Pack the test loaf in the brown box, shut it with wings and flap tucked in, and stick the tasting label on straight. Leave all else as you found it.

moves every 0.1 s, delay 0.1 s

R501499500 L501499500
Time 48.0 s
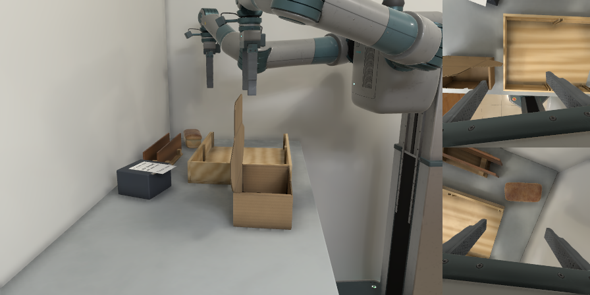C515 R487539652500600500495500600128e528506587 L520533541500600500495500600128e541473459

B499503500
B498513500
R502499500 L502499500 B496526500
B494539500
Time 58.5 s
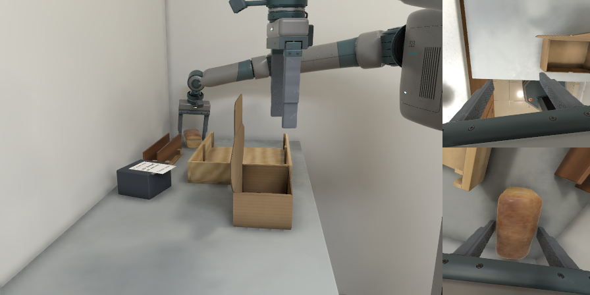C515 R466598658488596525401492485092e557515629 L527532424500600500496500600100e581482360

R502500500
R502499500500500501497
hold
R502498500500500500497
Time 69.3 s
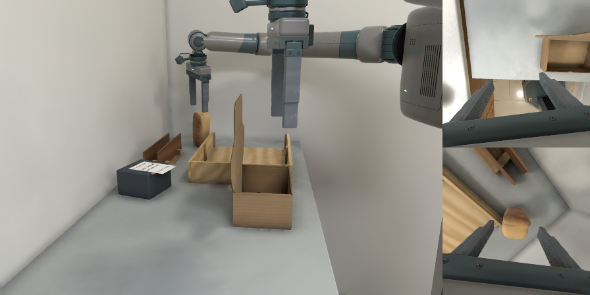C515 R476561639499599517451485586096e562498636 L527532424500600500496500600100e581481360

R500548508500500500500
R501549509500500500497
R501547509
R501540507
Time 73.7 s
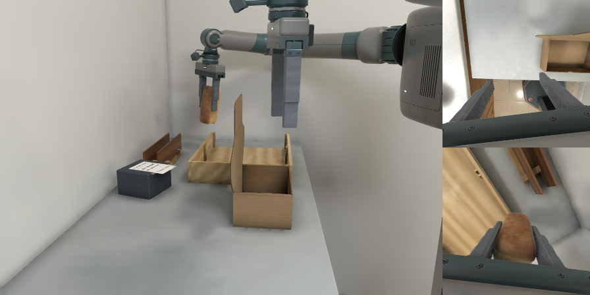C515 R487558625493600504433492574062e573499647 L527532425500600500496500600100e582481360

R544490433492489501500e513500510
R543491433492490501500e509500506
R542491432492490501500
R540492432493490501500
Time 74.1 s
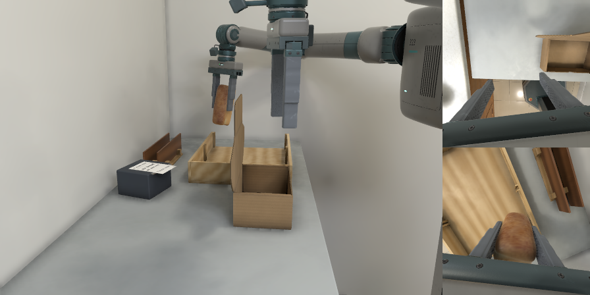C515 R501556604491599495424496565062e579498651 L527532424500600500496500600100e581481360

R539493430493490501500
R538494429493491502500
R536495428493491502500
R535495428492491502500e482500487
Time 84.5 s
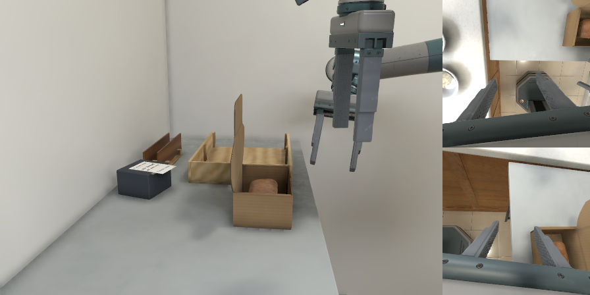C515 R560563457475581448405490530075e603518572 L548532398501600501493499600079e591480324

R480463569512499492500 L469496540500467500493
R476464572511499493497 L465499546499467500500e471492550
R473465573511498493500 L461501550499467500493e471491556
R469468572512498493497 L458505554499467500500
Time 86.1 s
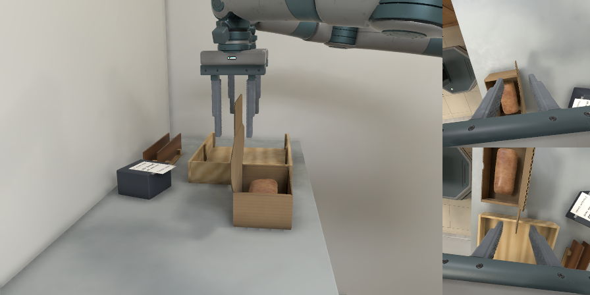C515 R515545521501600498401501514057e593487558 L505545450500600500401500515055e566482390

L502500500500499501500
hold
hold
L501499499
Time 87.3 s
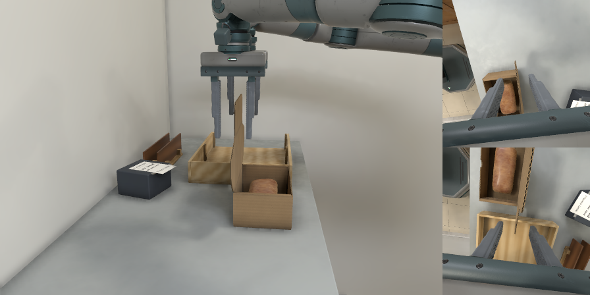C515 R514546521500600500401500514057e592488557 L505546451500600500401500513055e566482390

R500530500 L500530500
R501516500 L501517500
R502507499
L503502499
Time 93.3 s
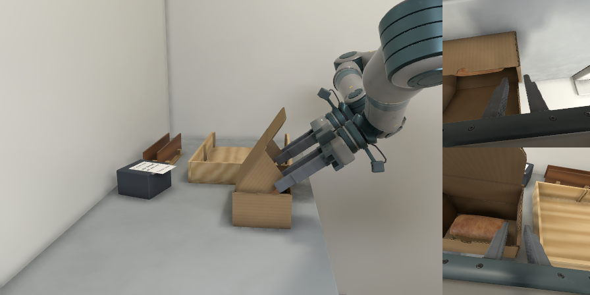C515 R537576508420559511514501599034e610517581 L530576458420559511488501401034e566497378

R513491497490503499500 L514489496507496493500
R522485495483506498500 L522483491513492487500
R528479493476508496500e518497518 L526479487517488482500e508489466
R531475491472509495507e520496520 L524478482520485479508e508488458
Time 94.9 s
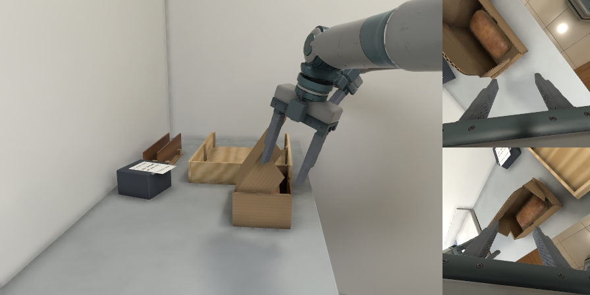C515 R551541492437572473563569535076e618509591 L529564445477595522576531442080e574493350

R479472480475515486500 L477515517505473479500
R481478482475515486500 L483517517504473479500
R484484485476515485500 L488516516502473479500
R489490489480512487500 L494512512502477482500
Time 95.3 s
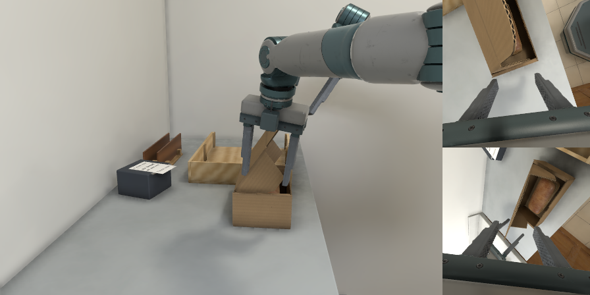C515 R544532486443573462578563505076e614508587 L522569451495597523595512470080e570498360

R495495493487508492500 L498507507501485489500
hold
hold
hold
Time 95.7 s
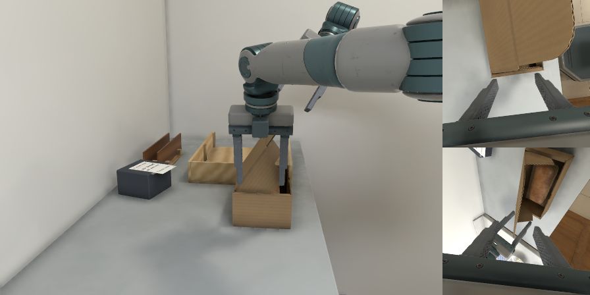C515 R542531484447573456583554489076e612510585 L521572453504597524599500486080e568501367

R501499499
hold
hold
L501499500
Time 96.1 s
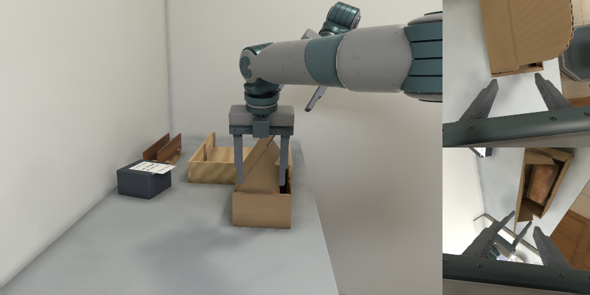C515 R542531484447572456583555489076e613510585 L521572453503597524599500486080e568501367

R500499500 L501499501
hold
hold
R501499499
hold
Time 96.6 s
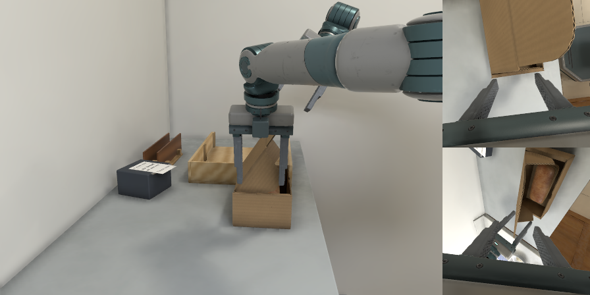C515 R542531484447572456583555489076e613510585 L520572453503597524599500486080e568501367

hold
R496509493501500501486 L501511501
R490519487 L502523504
R485526483501500501500 L502531506
R484525484 L501528506500499500500
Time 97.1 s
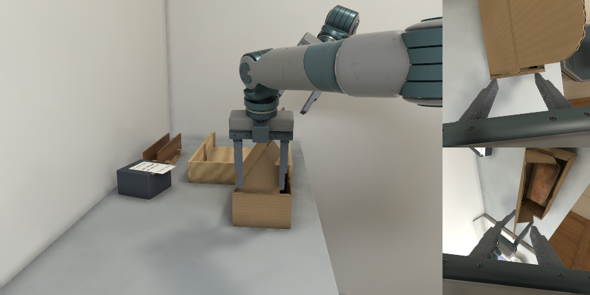C515 R540534482446572457583555489062e611511584 L521576454504597524599500486080e568503368

R487518488 L501518504
R492513491
R495508495
R496505497 L502506500
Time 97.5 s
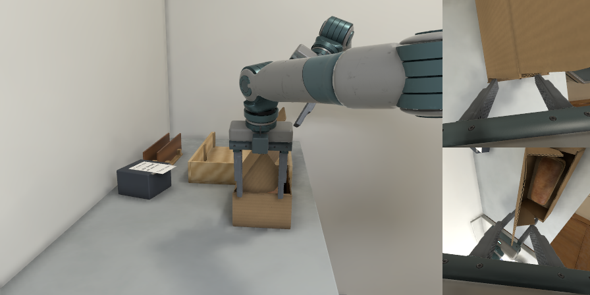C515 R536540478446572457583555489062e608516580 L520581455503597525599500487080e567506369

L502506500499500500500
hold
hold
R500499500500500500460
R500499500500500500460
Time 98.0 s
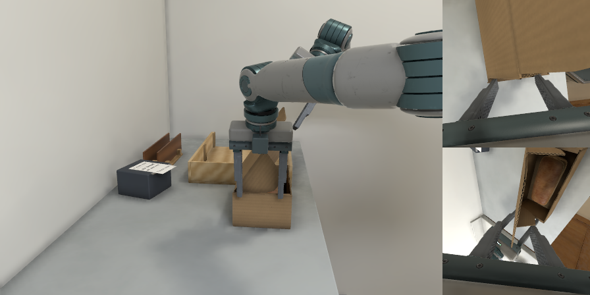C515 R535541477446572457582556489062e608517579 L520581455503597524599500487080e567506370

R500499500500500500460
R501499500500500500477
hold
hold
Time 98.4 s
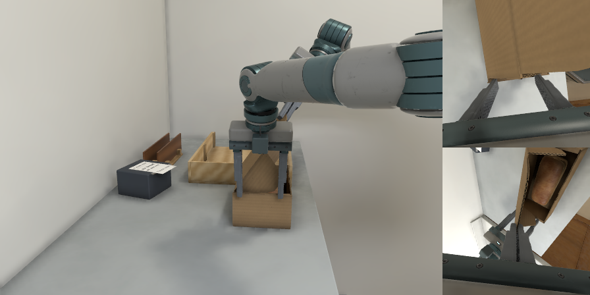C515 R535541477446572457582556489002e608517579 L520581455503597524599500487080e567506370

R502501500501500504500
R504503499502500512500e508509507
R506505499503500520500e513525507
R507506499503499524500e518545503
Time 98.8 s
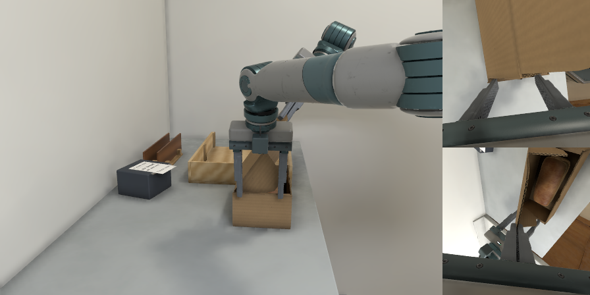C515 R535542477441569458578561490002e609518579 L520581455503597524599500487080e567506370

R506507499504499526500e521562497
R504508499503499526500e527573493
R503508499503499527500e532577488
R502509499503499527500e538577487
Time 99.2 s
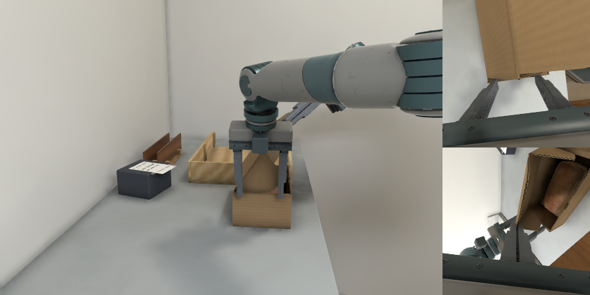C515 R538544477424551460559581493002e615534580 L520581456503597524599500487080e567506370

R501509499503499528500
R500510499504500528500
R499510499504499528500
R499511499504499527500e545551488
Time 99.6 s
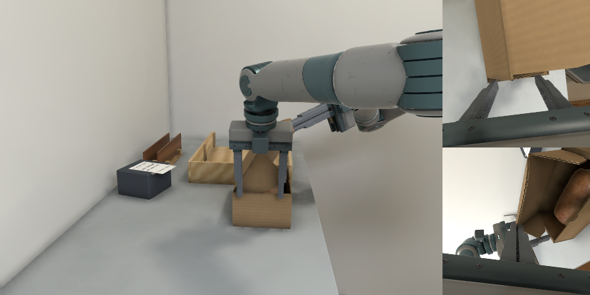C515 R538547477412528462532595496002e627557576 L520581455503597524599500487080e567506370

R499509499503499522500e540545485
R500506499502500514500
hold
hold
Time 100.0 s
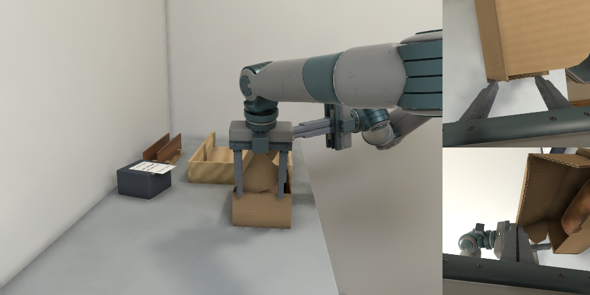C515 R538550477408509462510599499002e640571572 L520581456503597524599500487080e567506370

hold
hold
R502509499499500494508
R504518499498500488500
R506527498497500480500
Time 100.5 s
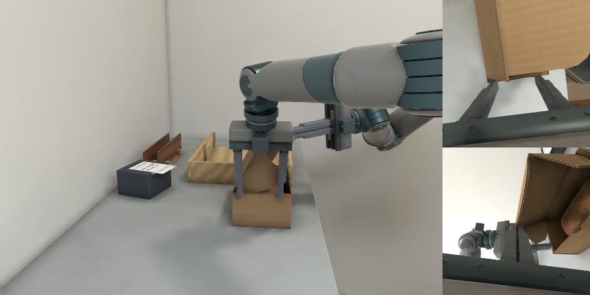C515 R538551477408510462511599498002e640572572 L521581456503597524599500487080e567506370

R505533498497500476508e484483506
R504535499497500472508
R502536499497500471508
R501535499497500471508
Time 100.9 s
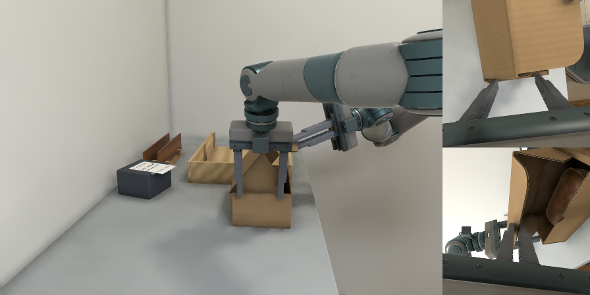C515 R541558477412527461531595495012e638569573 L521581455503597524599500487080e567506370

R498532499497500472508
R495526500497500479508
R494521500498500486540e487489501
R496520500499500492540
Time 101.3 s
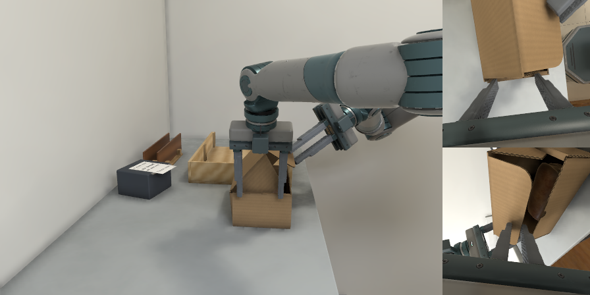C515 R541566477421547460553584493035e632564574 L521581456503597524599500487080e567506370

R500517499500500496520
R504520499500500498500
R506522499
R505521499
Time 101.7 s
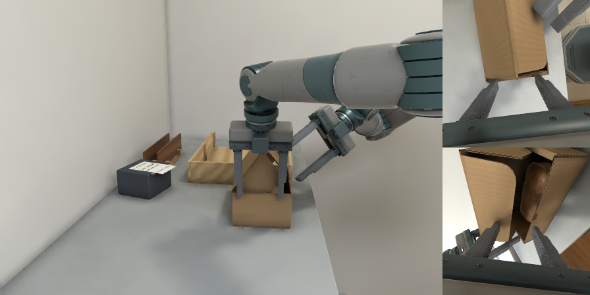C515 R540572477423549460556582493070e632564574 L521581456503597524599500487080e567506370

R504521499
R504521499
R506524499e511508499
R508526499e512509500
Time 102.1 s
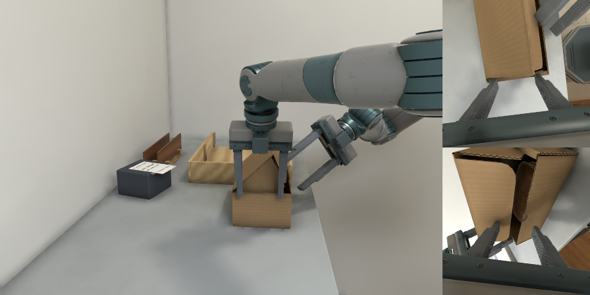C515 R542578477423549460556582493070e636567574 L521581456503597524599500487080e567506370

R508526499
R508524499
R508519500
R516506505
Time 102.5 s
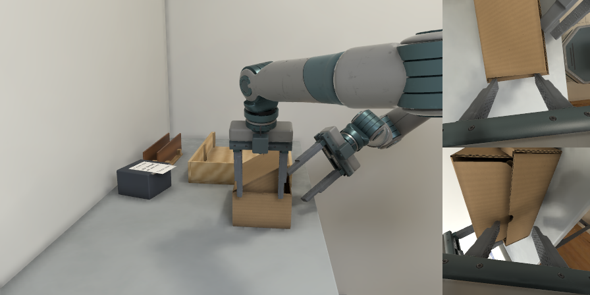C515 R545585476423549460556582493070e640571573 L521581456503597524599500487080e567506370

R525493511 L501502498
R533483517e517489523 L501484494
R535479518 L500463489499500500497
R527483513 L500444487
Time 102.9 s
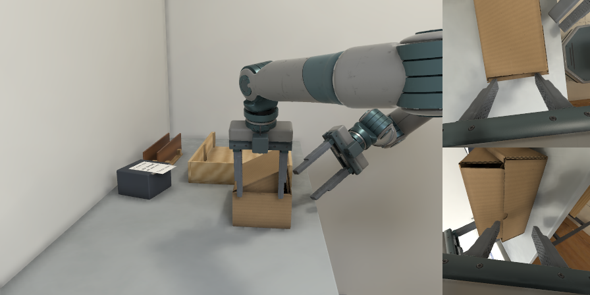C515 R552583480423550460557582493070e645571577 L520580455503597524599500487080e567506370

L501438488499500500497
R507496501 L504448496498501500500
L505463508496501500497
L508478525494500501500
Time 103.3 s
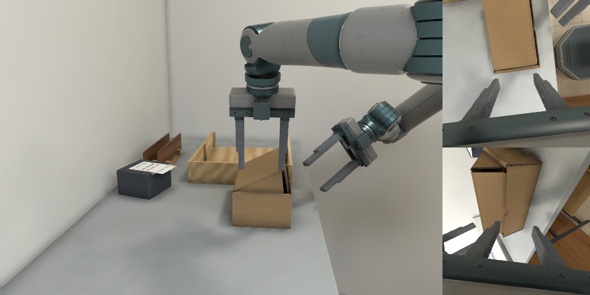C515 R557580482423550460557582493070e648568581 L521562452503597523599500487071e568496366

L512489541491500501497
L517495552489500502500
L519498560487500502497
L520500563487500502500
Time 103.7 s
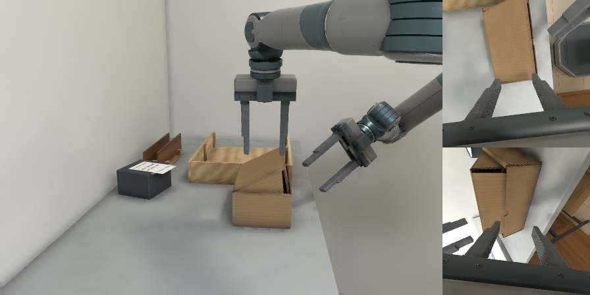C515 R557580482423550460557582493070e648568581 L524558465502599513599500487065e566491379

L519500561488500502497
L515500544491500502500
L509500524495500501497
hold
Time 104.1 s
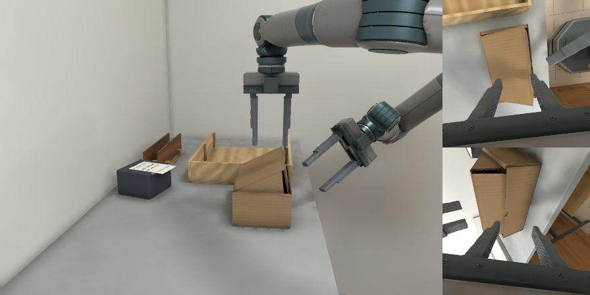C515 R557580483423550460557582493070e648568581 L529558483501600500599499487059e566488404

L501499498500500500497
hold
L502499499500500501497
L502499500
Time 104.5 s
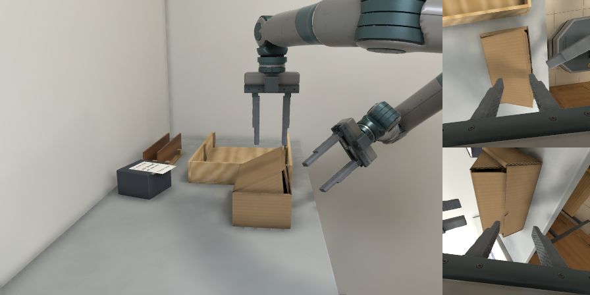C515 R557580482423550460557582493070e648568581 L529558483501600500599499487053e566488407

L502499500500500500497
hold
L501499498501500500497
R501499498
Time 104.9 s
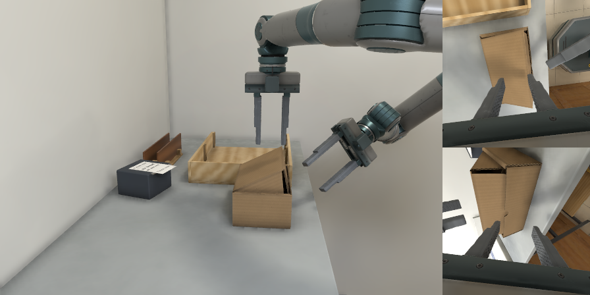C515 R557580483423550460557582493070e648568581 L530558484500600500599500487047e567488407

L501499498500500500497
L501499499500500500500
L501499499500500500497
hold
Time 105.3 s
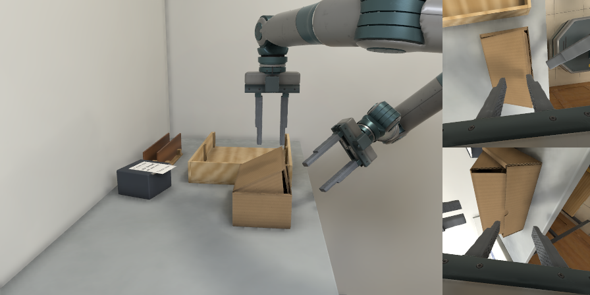C515 R557580482423550460557582493070e648568581 L529558484500600500599500487041e566488407

L501499499500500500497
hold
L501499499500500500497
hold
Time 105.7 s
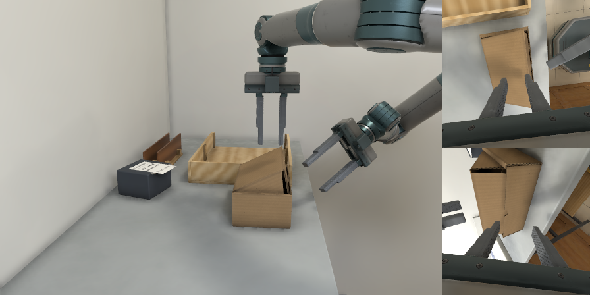C515 R557580482423550460557582493070e648568581 L529558484500600500599500487035e566488407

L501499498500500500497
hold
L501499498500500500497
hold
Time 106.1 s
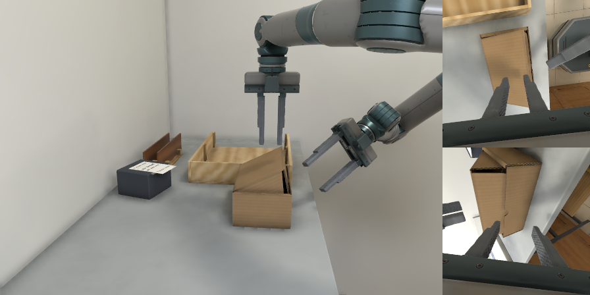C515 R557580482423550460557582493070e648568581 L529558484500600500599500487029e567488407

L501499499500500500497
hold
L502499499500500500497
hold
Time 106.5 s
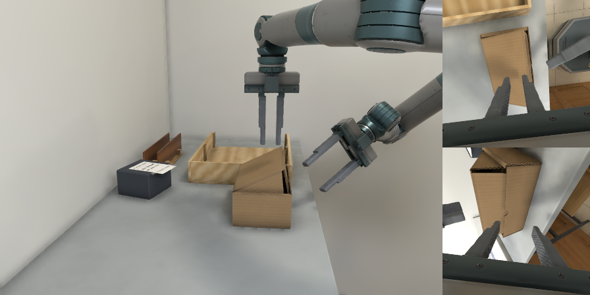C515 R557580482423550460557582493070e648568581 L529558484500600500599499487023e567488407

L502499499500500500497
hold
L501499499500500500497
hold
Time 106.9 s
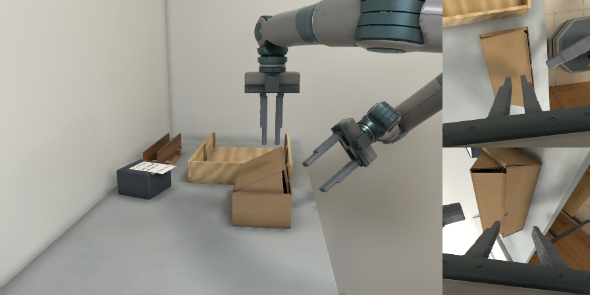C515 R557580482423550460557582493070e648568581 L530558484501600499599499487017e567488407

L501499498500500501497
hold
L501499498501500500497
L501499499501500500500
